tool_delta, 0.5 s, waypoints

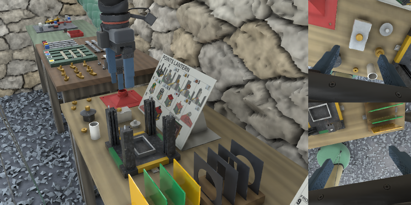R -95 252 692, 0 100 0, 46 0 -89, 110. L -180 475 1195, -1 100 0, 46 0 -89, 76. Camera 660, -2 43 90, 100 4 0

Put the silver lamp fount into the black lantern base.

R501500499500500500500 L496500592499501502500
